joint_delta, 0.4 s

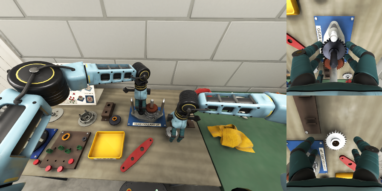R joints 99 57 -110 129 -94 75 76, 366 -171 75, 0 4 -100, -100 8 0, 96, tips 19 -57 132, 19 56 132, -19 57 132, -19 -55 132. L joints 105 8 -111 75 -71 76 58, 503 -5 121, 0 0 -100, 100 -8 0, 55, tips 19 35 131, 19 -36 131, -19 -37 131, -19 36 131. Torso joints 719. Base. Head -2 45. Camera 136 -4 562, 71 -3 -70, -4 -100 0

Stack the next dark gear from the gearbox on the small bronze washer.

R471619548463610385315515t500490499i500510499m500509499r500488499 L499500500500500499500483t500489498i500516497m500516497r500485498 T501 B500500500
